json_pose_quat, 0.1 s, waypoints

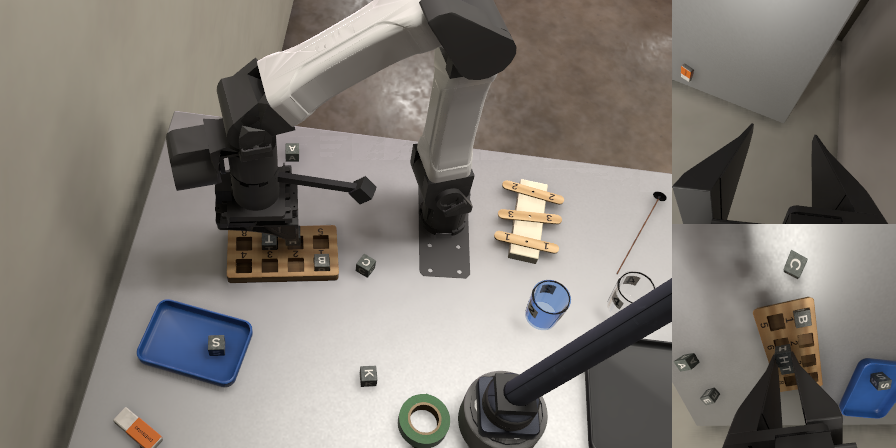R 269 -231 55, -1 -1 -100, -8 100 -1, 19. L 319 329 129, 57 -15 -81, 1 98 -18, 75. Camera 217 345 973, 0 -54 -84, -100 -4 3
{"right": {"position": [0.269, -0.231, 0.055], "rotation": [0.003, 0.041, -0.999, 0.004], "gripper": 0.019}, "left": {"position": [0.319, 0.329, 0.129], "rotation": [0.299, -0.020, 0.950, -0.087], "gripper": 0.075}}

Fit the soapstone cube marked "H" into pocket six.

{"right": {"position": [0.267, -0.233, 0.048], "rotation": [0.002, 0.041, -0.999, 0.004], "gripper": 0.016}}
